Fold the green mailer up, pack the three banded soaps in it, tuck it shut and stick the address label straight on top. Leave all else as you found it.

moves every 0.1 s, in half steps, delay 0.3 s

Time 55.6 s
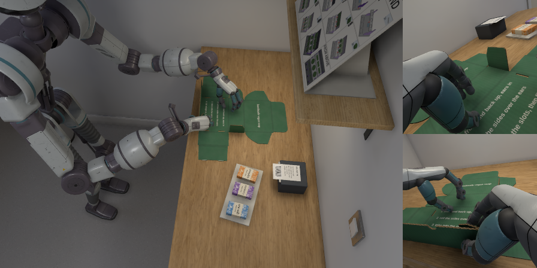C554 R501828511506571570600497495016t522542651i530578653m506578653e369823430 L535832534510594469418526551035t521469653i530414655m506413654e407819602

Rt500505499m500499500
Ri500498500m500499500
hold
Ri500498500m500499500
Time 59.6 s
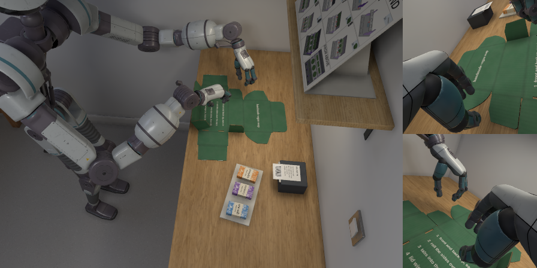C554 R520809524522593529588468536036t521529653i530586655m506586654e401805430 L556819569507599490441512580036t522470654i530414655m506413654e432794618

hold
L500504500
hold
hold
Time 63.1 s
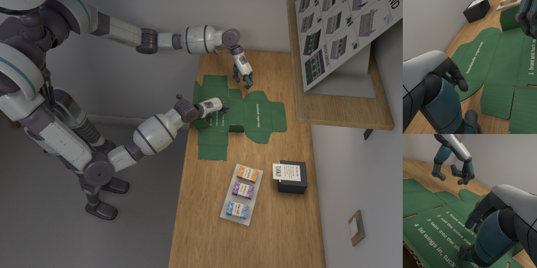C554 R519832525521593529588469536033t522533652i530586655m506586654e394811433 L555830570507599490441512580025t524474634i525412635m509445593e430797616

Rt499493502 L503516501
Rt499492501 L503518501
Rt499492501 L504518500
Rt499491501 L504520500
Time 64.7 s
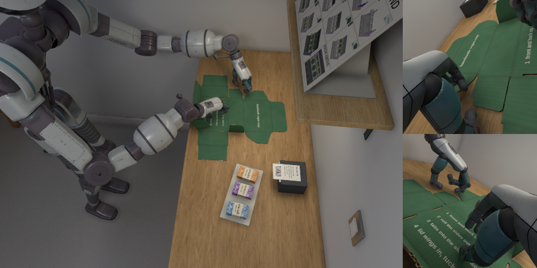C554 R520831525521593529588469536034t521531653i530586655m506586654e394811433 L555838570507599490441512580025t524473633i525410635m509446593e429799615

Rt499488502
hold
R500520500
R500524500t499488502
hold
Rt499487502
hold
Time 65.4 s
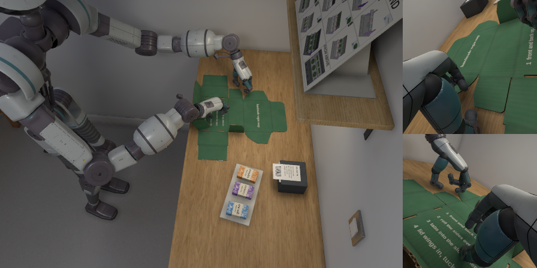C554 R520831525521593529588469536035t521531653i530586655m506586654e394811433 L555838570507599490441512580025t524473633i525410635m509446593e429799615

hold
R502526499t499486501 L503504501
L503508501
Rt499485501 L503512501
R500526500 L504514500501500502500
L504514500
L503504501500500500500
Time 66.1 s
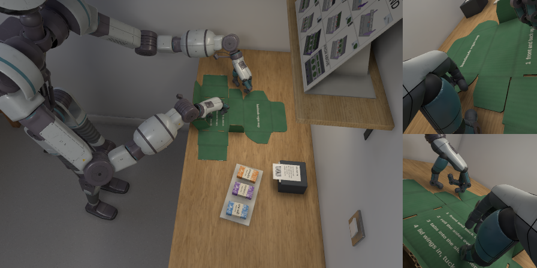C554 R520831525521593529588469536034t521531653i530586655m506586654e394811433 L555838570507599490441512580025t524473633i525410635m509446593e429799615

Rt499484502
hold
L504502500
Rt499483502
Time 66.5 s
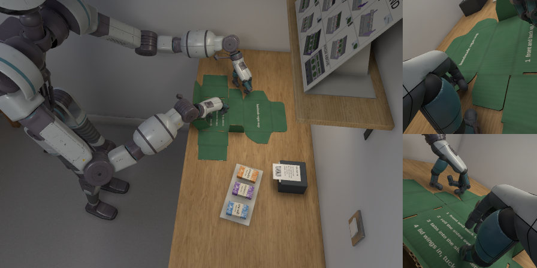C554 R520831525521593529588469536034t521531653i530586655m506586654e394811433 L555839570506599491441511580024t524473633i525410635m509446593e429799615

hold
Lt501500500
R500528500 L504504495500502500500
L504502491
Rt499483501 L502502487
L502502487
L502504487
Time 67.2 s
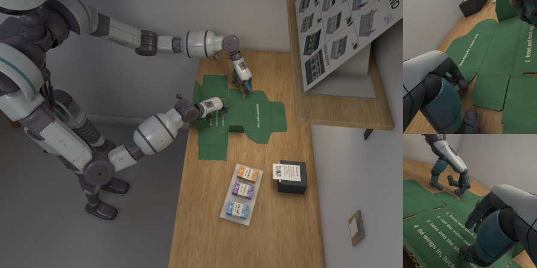C554 R520831525521593529588469536035t521531653i530586655m506586654e394811433 L555839569506599490441512580025t524473633i525410635m509446593e429799615

L503502489
Rt500483502 L503504501t500499500
Rt500483502 L504504502
hold
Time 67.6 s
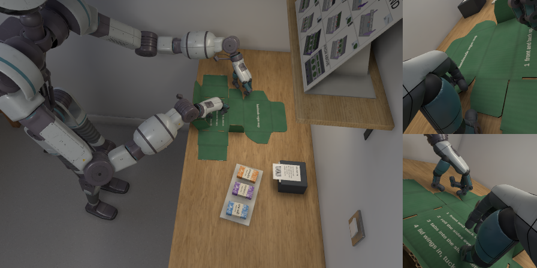C554 R520831525521593529588469536035t521530652i530586655m506586654e394811433 L555839567506599491441511580025t524474634i525410635m509446593e430799614

Rt500483502
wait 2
Lt500499499
L501500495503500501500
L501494490
L501480486
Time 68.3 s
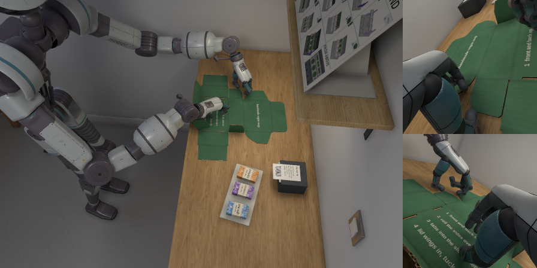C554 R520831525521593529588469536035t521530653i530586655m506586654e394811433 L555839567506599490441512580025t524473634i525410635m509446593e430799614

L502470483
L501462474t503498499
Rt501484502 L501464469500498500500
L501472469t504498499
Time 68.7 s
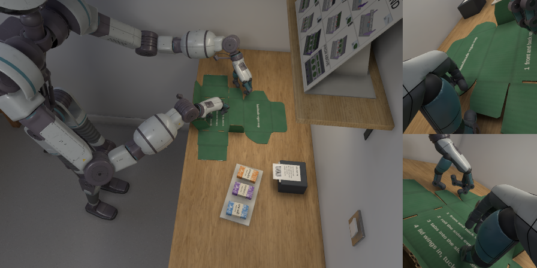C554 R520831525521593529588469536035t521530653i530586655m506586654e394811433 L555836566506599492441511580025t522474633i525410635m509446593e430799614

L501486478t505498500
Rt501485502 L502508503
L504530530
Rt501485502 L504546539t504499500
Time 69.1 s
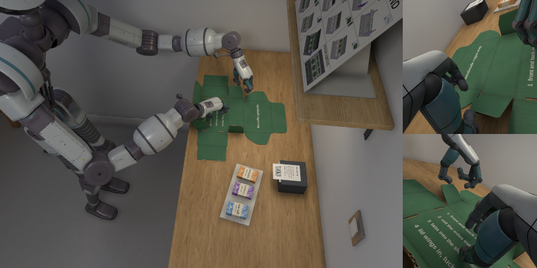C554 R520831525521593529588469536036t521530653i530586655m506586654e394811433 L555828562507599492441511580024t522473632i525410635m509446593e431798614

L506548534t500501500
L505544520t498501500
Rt501485502 L503534510
L502520496
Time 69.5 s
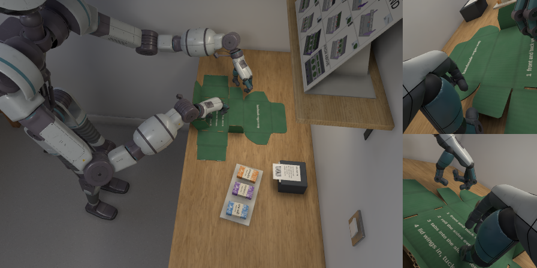C554 R519831524521593529588469536035t522530653i530586655m506586654e394811433 L555834567506599491441511580023t527472633i525410635m509446593e430798615

L503510485
Rt501486502 L502502476
L502498471
L501486467
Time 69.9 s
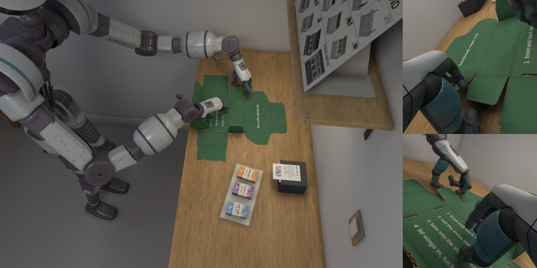C554 R520831525521593529588469536036t522530653i530586655m506586654e394811433 L555839568507599491441511580024t525472633i525410635m509446593e429799615

L500472465
L500462461
L501464453
L500476444
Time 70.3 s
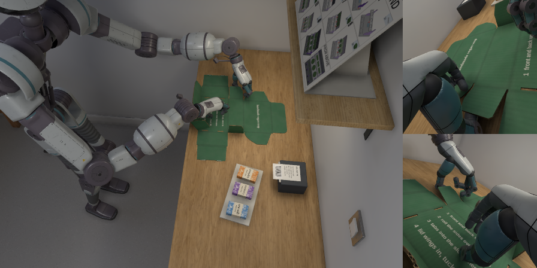C554 R520831525521593529588469536035t522530653i530586655m506586654e394811433 L555837562507599492441511580024t525473633i525410635m509446593e430800613

L499488438t500500501
L500504436
Rt501486501 L501518437
L500534444
